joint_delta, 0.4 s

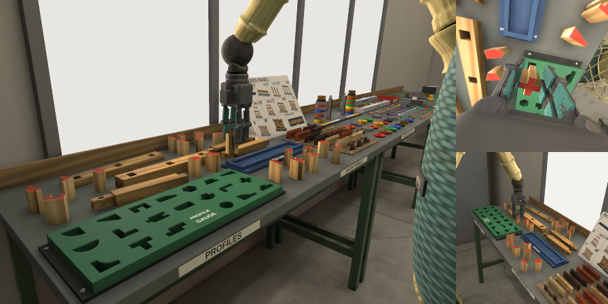R joints 155 7 -6 120 -8 -34 -66, 623 -307 137, 1 0 -100, -90 43 -1, 37. Torso joints 549. Base. Camera 300 518 354, 37 -88 -29, -92 -39 1

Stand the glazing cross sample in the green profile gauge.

R525469555569500535512490 B500500500
